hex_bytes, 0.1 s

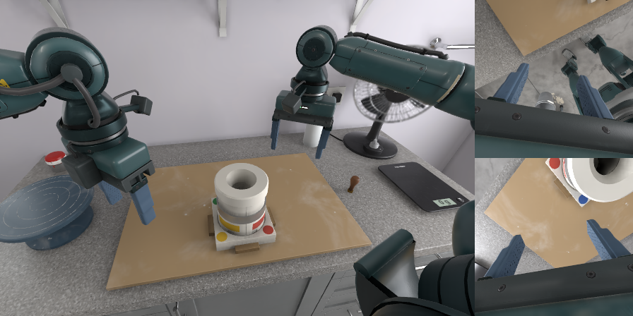R 134 277 414, -2 100 -2, -94 -1 35, 90. L -169 263 231, 0 100 0, 86 0 -50, 69. Base. Camera 518, 0 59 80, 100 0 0

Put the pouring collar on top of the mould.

79F7AD7E08008008002F88008008008008008005FB800800800
